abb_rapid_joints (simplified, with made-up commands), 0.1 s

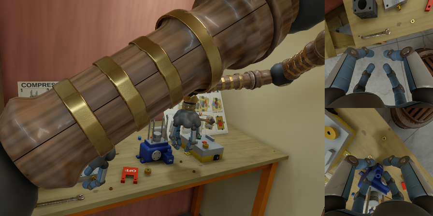R joints 50 65 -108 106 60 -81 -13, 593 -181 109, 1 0 -100, 25 97 0, 38, tips 0 -29 178, 29 0 178, -1 29 179, -29 0 179. L joints 87 63 -119 131 -152 79 -19, 531 347 164, 40 10 -91, 27 -96 2, 43, tips 0 31 178, 31 0 179, 0 -31 179, -31 0 179. Torso joints 619. Camera -85 634 601, 69 -66 -29, -66 -74 11
T_ROB_R: MoveAbsJ [50.1,64.6,-108.3,105.7,59.5,-80.8,-13.2], v10, fine, tool0;
T_ROB_R: g_MoveTo 38.1;
T_ROB_R: Set_thumb [0.0,-29.1,178.5];
T_ROB_R: Set_index [28.6,-0.5,178.5];
T_ROB_R: Set_middle [-0.5,28.6,178.6];
T_ROB_R: Set_ring [-29.1,0.3,179.1];
T_ROB_L: MoveAbsJ [86.8,62.6,-119.3,131.5,-151.6,79.2,-19.1], v10, fine, tool0;
T_ROB_L: g_MoveTo 43.0;
T_ROB_L: Set_thumb [0.0,31.2,178.5];
T_ROB_L: Set_index [31.4,0.0,179.0];
T_ROB_L: Set_middle [0.0,-31.4,179.0];
T_ROB_L: Set_ring [-31.5,0.0,178.7];
Set_torso [618.9];

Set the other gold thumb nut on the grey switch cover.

T_ROB_R: MoveAbsJ [45.8,60.9,-105.1,103.4,57.5,-83.3,1.9], v300, fine, tool0;
T_ROB_R: Set_thumb [0.0,-29.2,178.5];
T_ROB_R: Set_index [28.8,-0.5,178.7];
T_ROB_R: Set_middle [-0.4,29.0,178.8];
T_ROB_R: Set_ring [-28.9,0.2,179.3];
T_ROB_L: Set_thumb [0.0,31.5,178.6];
T_ROB_L: Set_index [31.7,0.0,179.1];
T_ROB_L: Set_middle [0.0,-31.7,179.1];
T_ROB_L: Set_ring [-31.3,0.0,178.9];
